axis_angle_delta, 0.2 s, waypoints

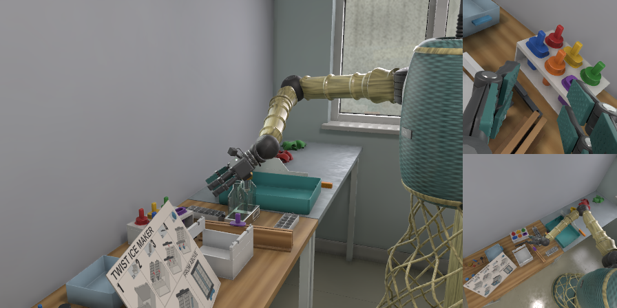R 788 -206 1010, 82 2 -57, 3 -100 0, 52. Camera 908 1301 1545, -12 -96 -27, -99 12 -1

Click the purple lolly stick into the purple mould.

position: -3.8 1.5 -1.6; rotation: -0.05 0.02 -1.00 9.0
